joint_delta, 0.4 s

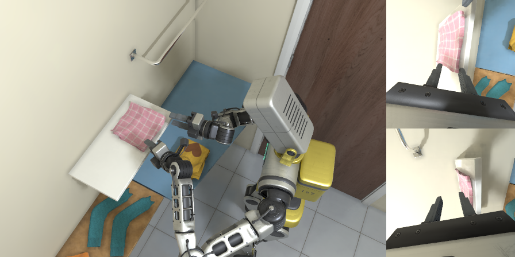R joints 51 -1 -52 124 -30 -108 -49, 474 -30 437, 98 -12 -14, -14 2 -99, 40. L joints 78 48 -59 119 58 -64 -48, 525 95 412, 74 -46 -49, -45 20 -87, 41. Torso joints 477. Base. Camera 200 612 1554, 15 -48 -86, -96 -29 0

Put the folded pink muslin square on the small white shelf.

R501500500500500499500500 L521538528536539497472500 B500500500
